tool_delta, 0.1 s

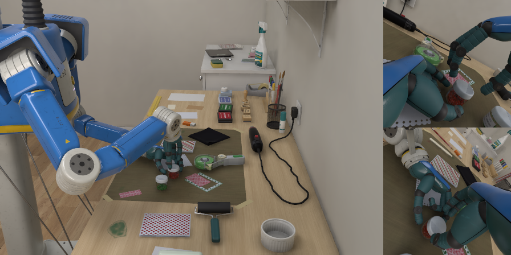R -67 630 1213, 0 100 0, 25 0 97, 49, tips 15 15 125, 21 79 125, 4 79 125. L -71 676 1232, 30 32 -90, -95 0 -32, 28, tips 15 -17 124, 16 -76 125, 6 -44 74. Base. Camera 693, 0 38 92, 100 0 0

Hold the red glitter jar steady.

R501501515500500499503t500498500i500501500m500500500 L502500517500500500504t500503500i500497500m500500500
